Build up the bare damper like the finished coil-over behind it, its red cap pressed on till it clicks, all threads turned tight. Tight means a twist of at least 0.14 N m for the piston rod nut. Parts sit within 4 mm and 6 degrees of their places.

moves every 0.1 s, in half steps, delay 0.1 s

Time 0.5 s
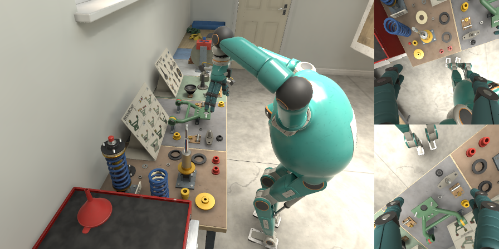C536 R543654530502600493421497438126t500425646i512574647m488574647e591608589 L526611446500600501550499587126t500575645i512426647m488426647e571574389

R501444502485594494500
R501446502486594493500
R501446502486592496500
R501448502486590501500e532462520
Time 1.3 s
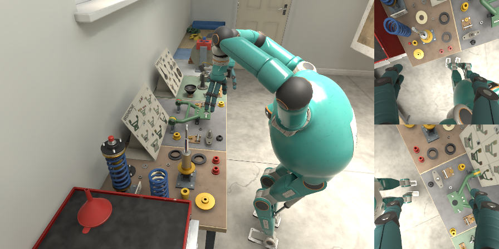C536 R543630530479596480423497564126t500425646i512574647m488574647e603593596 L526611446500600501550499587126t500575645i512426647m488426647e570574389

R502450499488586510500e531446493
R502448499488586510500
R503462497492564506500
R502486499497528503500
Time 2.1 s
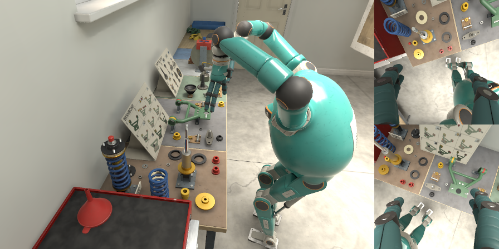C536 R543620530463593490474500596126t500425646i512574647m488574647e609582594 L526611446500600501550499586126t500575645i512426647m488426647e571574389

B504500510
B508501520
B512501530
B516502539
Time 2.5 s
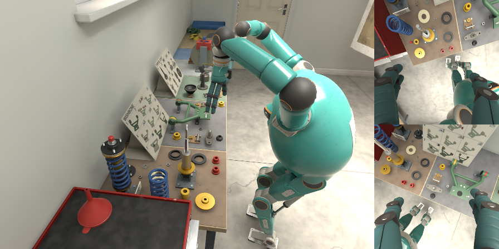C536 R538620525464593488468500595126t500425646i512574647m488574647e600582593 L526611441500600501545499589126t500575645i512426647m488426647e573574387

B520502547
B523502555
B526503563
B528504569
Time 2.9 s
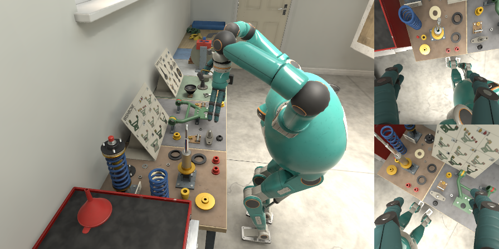C536 R524620512467593482453500588126t500425646i512574647m488574647e574582588 L525611426500600501530499595126t500575645i512426647m488426647e581574380

B530504573
B531504577
B532504579
B533505580
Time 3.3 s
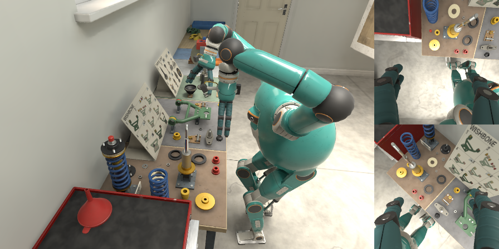C536 R508620488472593475434500575126t500425646i512574647m488574647e539582574 L529611405500600501508499600126t500575645i512426647m488426647e593574373

B533505580
B532505579
B531504576
B529504572
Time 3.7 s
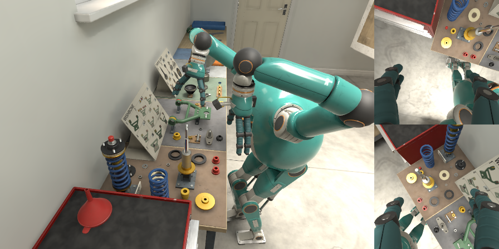C536 R497620460478593469418500558126t500425646i512574647m488574647e507582552 L537611385500600501484499599126t500575645i512426647m488426647e607574369

B527503567
B525503562
B522503554
B519502546
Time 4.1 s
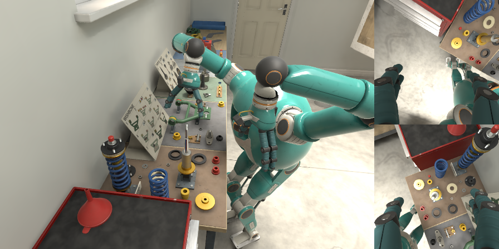C536 R494620437485593466409500541126t500425646i512574647m488574647e486582529 L547611371499600501466499594126t500575645i512426647m488426647e619574369

B515501537
B511501528
B507501518
B503500508
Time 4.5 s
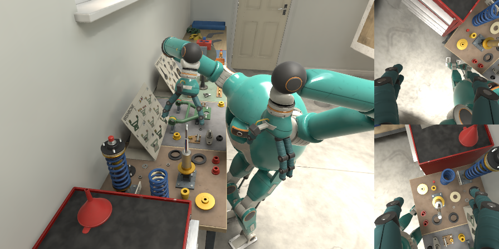C536 R494620426488593464406500533126t500425646i512574647m488574647e478582517 L553611365499600501457499590126t500575645i512426647m488426647e625574369

hold
hold
hold
hold
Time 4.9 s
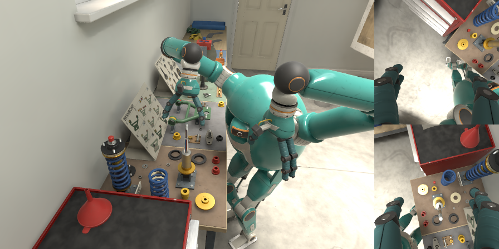C536 R494620426488593464405500533126t500425646i512574647m488574647e478582517 L553611365499600500457499590126t500575645i512426647m488426647e625574369

R464470522506490501500t500502500i500498500m500498500
R431446549508480501500t500511500i500489500m500489500
R429472574508478501500t500512500i500488500m500488500
R445522584504478502500t500510499i500489499m500489499
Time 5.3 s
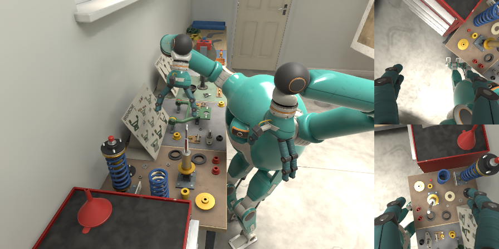C536 R483614435491594467402498522112t500434646i512564647m488564647e476584524 L553611365499600501457499590126t500575645i512426647m488426647e625574369

R466566582490470503500t500507499i500490499m500490499
R487592575473464504500t500506500i500489500m500489500e489576641
R499606571468466503500t500506500i500488500m500488500e508576649
R506608567473470502500t500506500i500487500m500488500
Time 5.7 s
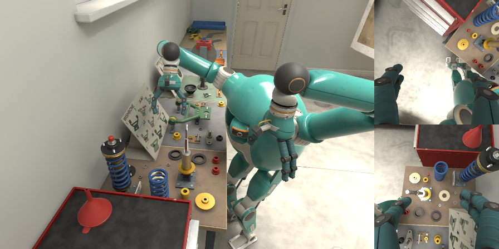C536 R479631452498588452400497499091t500443646i512551647m488551647e474598552 L553611365499600501457499590126t500575645i512426647m488426647e625574369

R506608565477474501500t500508500i500490500m500490500
R505608563477476501500t500508500i500495500m500495500
R505608563477476501500t500509500i500497500m500497500
R506610565477476501500t500505500i500499500m500499500
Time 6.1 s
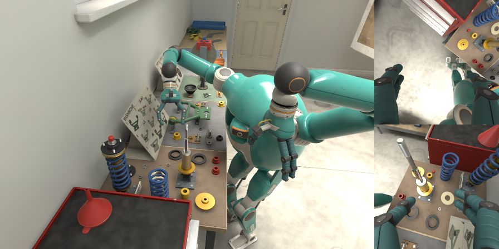C536 R480655465508578437402494481073t500452646i512542647m488542647e484610576 L553611365499600501457499590126t500575645i512426647m488426647e625574369

R507606562478476502500t500505500i500492499m500492499
R506602557478476502500t500501500i500499500m500499500
R503596552478476502500t500504500i500498500m500498500
R502592547478476502500t500502500i500503501m500503501
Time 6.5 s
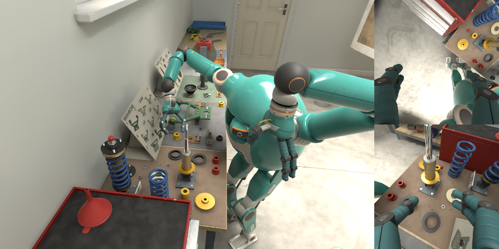C536 R481676478519566428407489466066t500456646i512539646m488539646e493613587 L553611365499600501457499590126t500575645i512426647m488426647e625574369

R502590537484480503500t500502500i500502500m500502500e500544510
R502588527
R504588517
R502584509
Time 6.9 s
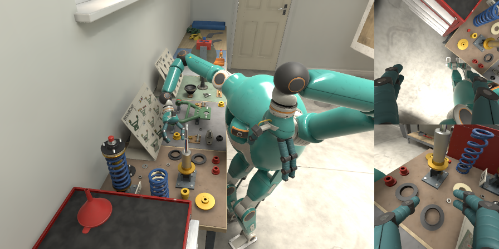C536 R482696484524561425410485459066t500458646i512541646m488541646e492623588 L553611365499600501457499590126t500575645i512426647m488426647e625574369

R501562502
R500528500
hold
R501500502
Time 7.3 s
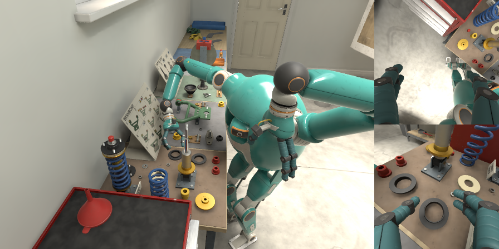C536 R482704484524562425410485459066t500458646i512541646m488541646e491628588 L553611365499600500457499590126t500575645i512426647m488426647e625574369

hold
R500514503
R498536504
R498546504
R498544504
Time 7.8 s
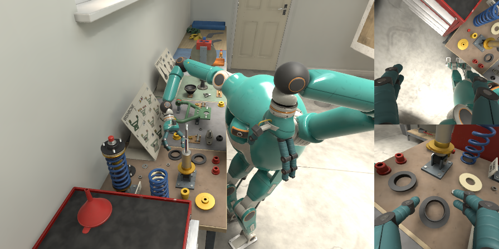C536 R482709485524562425410485459066t500458646i512541646m488541646e490633587 L553611365500600500457499590126t500575645i512426647m488426647e625574369

R498538504
R498530501
R500518500
hold
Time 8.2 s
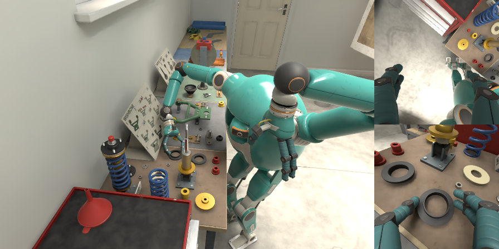C536 R481716485524562425410485459066t500458646i512541646m488541646e490638586 L553611365500600500457499590126t500575645i512426647m488426647e625574369

hold
Rm500498500
Rt500503500m500484500
Rt500512499
Rt500517499m500487500
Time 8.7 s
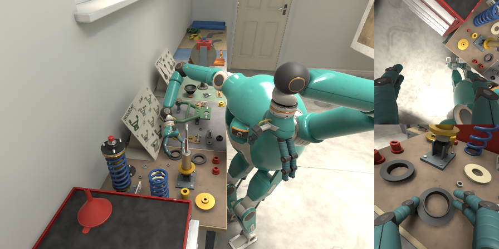C536 R481717485524562425410485459061t500459646i512541646m488534647e490637586 L553611365499600500457499590126t500575645i512426647m488426647e625574369

Rt500519498m500485499
Rt500519497m500482498
Rt500518496
hold
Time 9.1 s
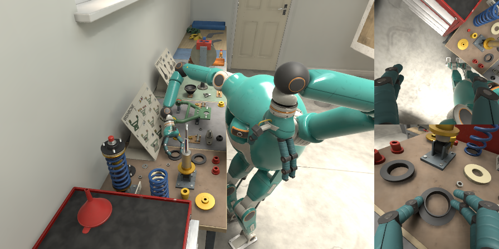C536 R481716486524562425410485459055t500466646i512541646m488536648e490637586 L553611365499600500457499590126t500575645i512426647m488426647e625574369

Rt500515495
Rt500514495
hold
hold
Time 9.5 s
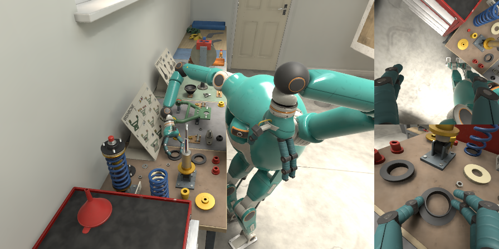C536 R481716485524562425410485459055t500466645i512541646m488536649e490637586 L553611365500600500457499590126t500575645i512426647m488426647e625574369

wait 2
R500498500
R500490500e497490497
R499478498e497478500
R499444498
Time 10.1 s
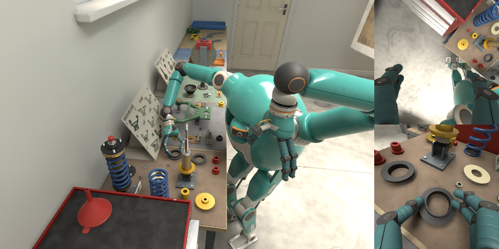C536 R481714485524562425410485459055t500466645i512541646m488536649e490635586 L553611365499600500457499590126t500575645i512426647m488426647e625574369

R501422502
R500440500
R502480499
hold
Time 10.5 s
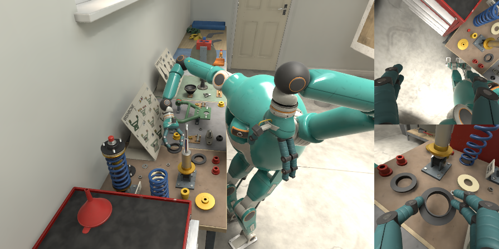C536 R481703485524562425410485459055t500466645i512541646m488536649e491627588 L553611365499600500457499590126t500575645i512426647m488426647e625574369

R500500500
R500492500499498498500
R499448496500486500500
R501400492500474500500
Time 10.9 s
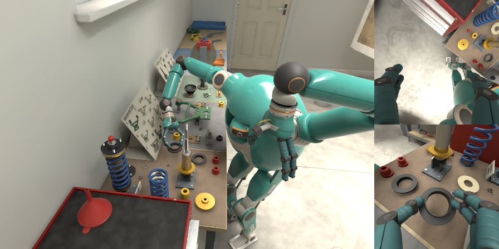C536 R481698485527561426412485455055t500466645i512541646m488536649e492625588 L553611365500600500457499590126t500575645i512426647m488426647e625574369

R501376489500468500500
R501376489500468500500
R501376489500468500500e487476485
R501378489500468500500e480482475
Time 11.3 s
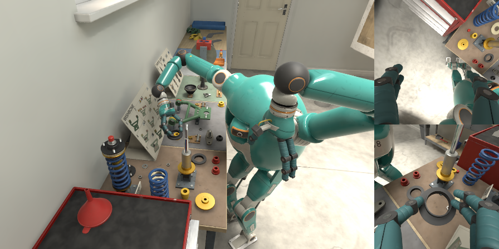C536 R482671483544562435425485436055t500466645i512541646m488536649e490618586 L553611365500600500457499590126t500575645i512426647m488426647e625574369

R500378487500466500500e472490469
R503380485500464497500
R505376478499460498500
R509382467500456500500
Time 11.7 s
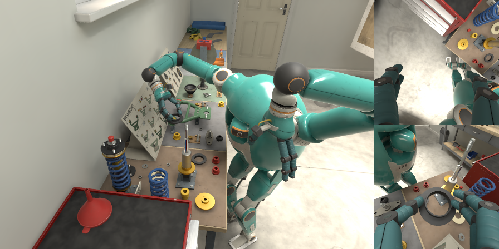C536 R483645480560562448445485418055t500466645i512541646m488536649e482617576 L553611365500600500457499590126t500575645i512426647m488426647e625574369

R517396445500458500500e430498389
R525412423500462500500e437488376
R534444402500466500500e447492365
R538474389500468500500e458496354
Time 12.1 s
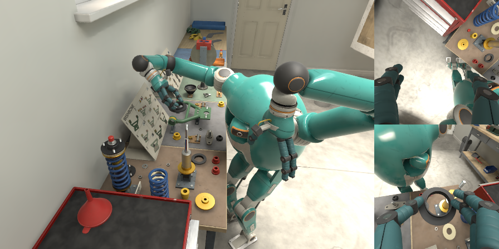C536 R489626465572562468471485405055t500466645i512541646m488536649e468616550 L553611365500600500457500590126t500575645i512426647m488426647e625574369

R540492382500468500500e474496351
R540498387500472500500
R527500429500482500500
hold
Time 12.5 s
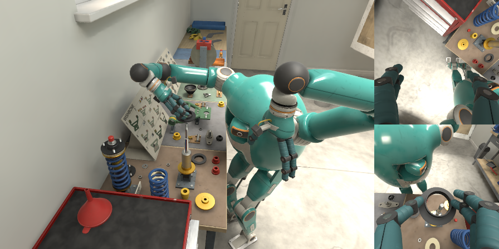C536 R497625443577562484491486401055t500466645i512541646m488536649e465615521 L553611364500600500457499590126t500575645i512426647m488426647e625574369

R498500501
hold
hold
R497502497
